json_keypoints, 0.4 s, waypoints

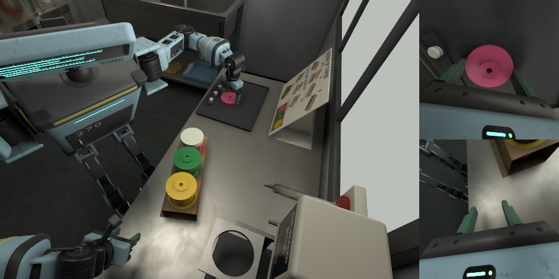R 508 -144 72, -31 49 -82, 84 54 0, 55. L 234 599 19, -1 1 -100, 100 -9 -1, 96. Base. Camera 801 -117 751, -45 46 -77, 69 73 3
{"right": {"points": [544.8, -202.4, 170.3, 476.2, -164.0, 72.3, 538.9, -123.8, 72.4]}, "left": {"points": [234.9, 598.1, 138.7, 292.1, 593.9, 18.3, 176.2, 604.6, 19.2]}, "base": [0.0, 0.0, 0.000]}

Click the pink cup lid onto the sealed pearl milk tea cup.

{"left": {"points": [260.5, 580.5, 179.0, 312.8, 576.8, 58.7, 206.7, 586.6, 59.4]}}
